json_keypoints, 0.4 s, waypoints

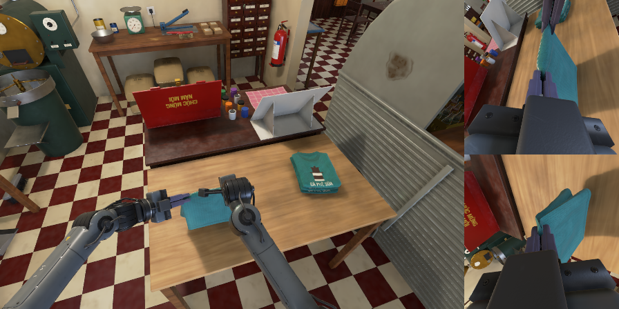R 692 -128 1038, 62 1 -79, -78 -3 -62, 7. L 690 16 1044, 34 -85 -41, -76 0 -64, 7. Base. Head -16 46. Camera 237 -22 1700, 67 -19 -72, -28 -96 0
{"right": {"points": [617.5, -129.6, 1132.2, 702.3, -127.6, 1046.2, 681.2, -128.4, 1029.6]}, "left": {"points": [648.9, 118.0, 1092.7, 679.6, 16.3, 1035.2, 700.0, 16.3, 1052.4]}, "base": [0.0, 0.0, 0.000], "head": [-0.281, 0.802]}

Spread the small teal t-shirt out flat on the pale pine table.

{"right": {"points": [622.9, -128.9, 1122.2, 708.2, -127.4, 1037.0, 689.5, -127.9, 1021.7]}, "left": {"points": [654.5, 118.6, 1083.5, 686.9, 16.9, 1027.2, 705.5, 16.8, 1043.4]}}
